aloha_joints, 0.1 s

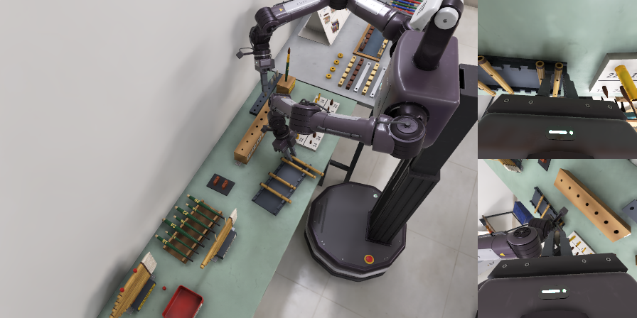R joints 99 30 -109 68 -65 49 110, 554 -92 1049, -25 56 -79, 36 -71 -61, 10. L joints 81 -7 -130 59 -69 30 136, 398 35 806, -41 16 -90, -36 -93 0, 22. Torso joints 800. Base. Camera 331 986 2220, 17 -52 -84, -96 -27 -3
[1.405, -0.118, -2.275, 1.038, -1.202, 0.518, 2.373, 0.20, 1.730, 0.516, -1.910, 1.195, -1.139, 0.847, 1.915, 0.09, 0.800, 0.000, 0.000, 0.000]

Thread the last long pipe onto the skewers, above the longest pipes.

[1.404, -0.122, -2.277, 1.032, -1.204, 0.522, 2.371, 0.00, 1.730, 0.516, -1.910, 1.195, -1.139, 0.847, 1.914, 0.00, 0.800, 0.000, 0.000, 0.000]
